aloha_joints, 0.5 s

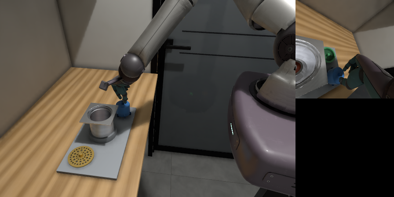R joints 52 71 42 105 48 -51 -72, 525 -204 96, -9 -15 -98, 83 -55 1, 10, tips 15 29 124, 15 65 126, 6 44 74, -10 40 66, -21 39 59. Torso joints 861. Camera 238 385 568, 23 -78 -59, -95 -30 2
[0.909, 1.240, 0.725, 1.832, 0.837, -0.888, -1.251, 0.11, 0.015, 0.029, 0.124, 0.015, 0.065, 0.126, 0.006, 0.044, 0.074, -0.010, 0.040, 0.066, -0.021, 0.039, 0.059, 0.861]

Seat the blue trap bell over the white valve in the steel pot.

[0.905, 1.271, 0.710, 1.818, 0.799, -0.886, -1.224, 0.11, 0.015, 0.029, 0.124, 0.015, 0.065, 0.126, 0.006, 0.044, 0.074, -0.010, 0.041, 0.065, -0.021, 0.039, 0.059, 0.861]
